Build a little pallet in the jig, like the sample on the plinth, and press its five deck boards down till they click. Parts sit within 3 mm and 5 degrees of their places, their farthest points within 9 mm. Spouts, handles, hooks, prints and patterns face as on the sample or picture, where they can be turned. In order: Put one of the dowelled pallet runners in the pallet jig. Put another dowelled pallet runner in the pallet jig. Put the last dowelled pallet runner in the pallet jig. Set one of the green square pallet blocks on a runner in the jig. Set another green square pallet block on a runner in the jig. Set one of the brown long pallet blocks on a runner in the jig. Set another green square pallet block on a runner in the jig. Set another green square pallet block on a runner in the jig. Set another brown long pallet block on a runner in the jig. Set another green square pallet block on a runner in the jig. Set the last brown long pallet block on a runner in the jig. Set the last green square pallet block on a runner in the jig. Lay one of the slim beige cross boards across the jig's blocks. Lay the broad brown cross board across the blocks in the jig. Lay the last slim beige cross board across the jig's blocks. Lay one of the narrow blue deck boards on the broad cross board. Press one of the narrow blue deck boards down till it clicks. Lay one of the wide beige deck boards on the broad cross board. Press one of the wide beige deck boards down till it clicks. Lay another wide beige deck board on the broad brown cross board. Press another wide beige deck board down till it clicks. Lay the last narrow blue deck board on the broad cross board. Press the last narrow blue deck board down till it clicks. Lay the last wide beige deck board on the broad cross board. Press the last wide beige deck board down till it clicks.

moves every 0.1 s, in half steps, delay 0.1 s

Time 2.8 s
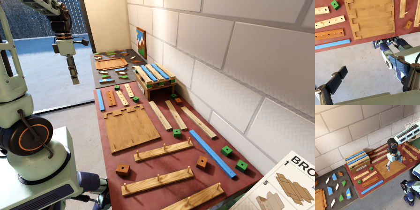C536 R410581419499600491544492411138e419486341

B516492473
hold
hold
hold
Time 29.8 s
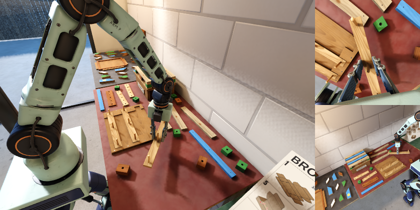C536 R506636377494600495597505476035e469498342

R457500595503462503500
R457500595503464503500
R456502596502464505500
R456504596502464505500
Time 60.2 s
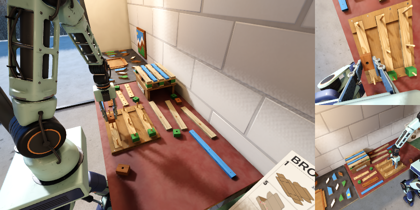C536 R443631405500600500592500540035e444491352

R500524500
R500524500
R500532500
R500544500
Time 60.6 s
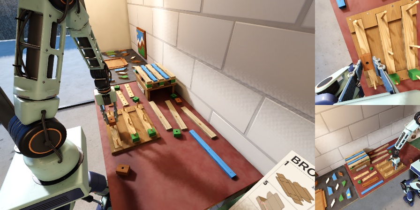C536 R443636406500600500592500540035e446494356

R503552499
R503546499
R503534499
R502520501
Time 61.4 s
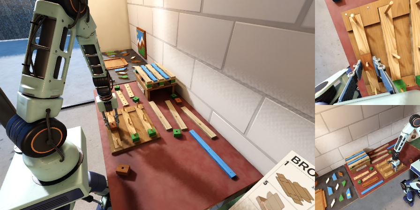C536 R443645406500600500592500540035e448498365

R502498501500500500500
hold
hold
R500496500
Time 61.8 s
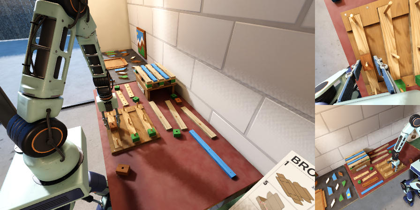C536 R443645406500600500592500539045e448498364

R500474500
R501448503
R505426518500494500500
R511420540500488500513
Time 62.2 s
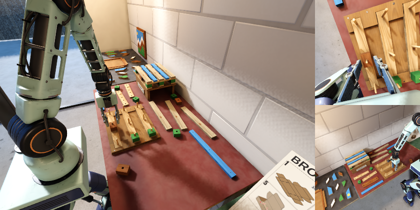C536 R443638406501600500592499540045e447495359

R520444570500486500500
R526474594499484502500
R533492608499484502500
R532500606500484500500
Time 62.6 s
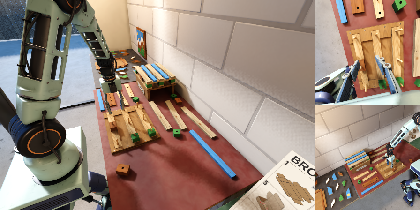C536 R448627422500600500587500550058e449495357

R532500606501484498500
R532502608502484501500
R533502608502484501500
R532500608503484499500
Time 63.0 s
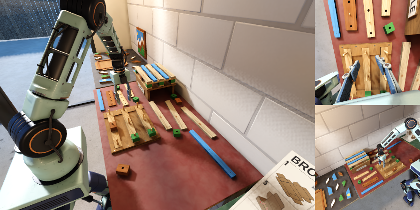C536 R455627445500600499580501560058e456506371

R532500606503484499500
R530504607503484499500
R530518602503486499500
R527532593503486499500
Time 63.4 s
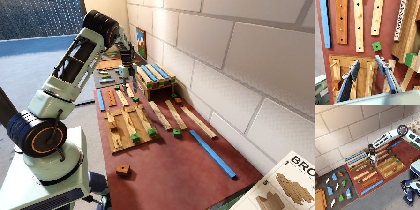C536 R462628468500600499573501569058e460521386

R519544563503488499500
R510548533503490499500
R504530511
R501512503
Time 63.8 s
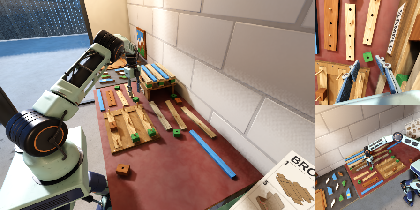C536 R466637479500600499567501574058e460538396

R500500500
hold
R500502500
R502516501
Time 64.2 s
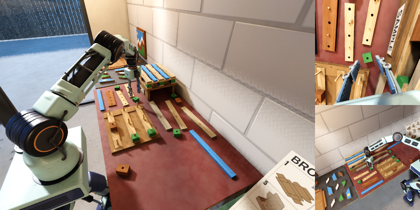C536 R466637479500600500567500574058e460538396

R503534499
R503548499500502500500
R503550499
R502538501
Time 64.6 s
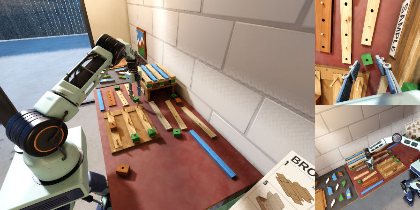C536 R466645479500600500567500574058e461541398

R500524500
R500510500
hold
hold
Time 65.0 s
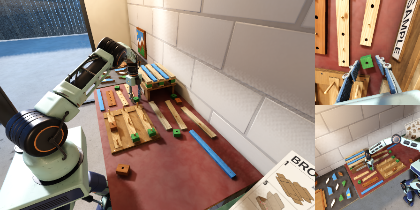C536 R466649479500600500567500574058e461544399

R500500500500500500460
R500500500500500500460
R500500500500500500460
R500500500500500500460
R500500500500500500464
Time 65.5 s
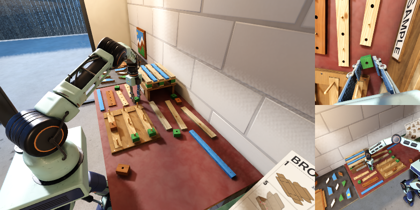C536 R466649479500600500567500574035e461544399

hold
R500486500500502500500
R499460497
R491434490500508500500
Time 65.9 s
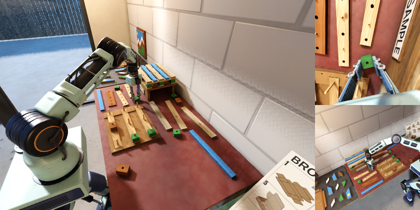C536 R466648479500600500568500573035e461544399

R478414475500514500500
R461416455499518502500
R447432437497520501500
R437456424497522501500
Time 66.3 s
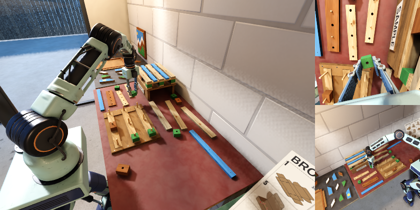C536 R462632474500600501574499567035e459529392

R431476418497522501500
R428490414497520501500
R428498414497520501500
R428502416497520501500
